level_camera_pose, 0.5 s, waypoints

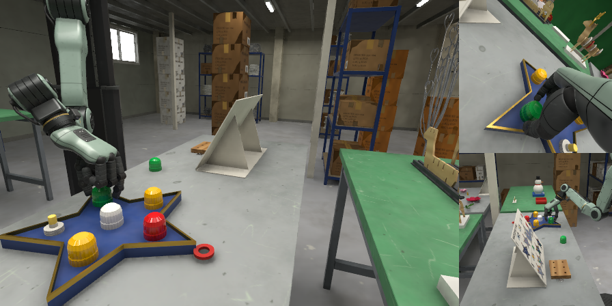R -306 272 567, 0 100 -1, 99 0 -16, 32, tips 19 21 149, 20 92 150, 8 52 89, -13 49 79. Base. Camera 330, 1 28 96, 100 -3 0
R423568392500600499599500484032t500500500i500500500m500500500r500500500 B500500500

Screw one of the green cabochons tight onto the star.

R423568392500600500592500539021t500507500i500491500m500500499
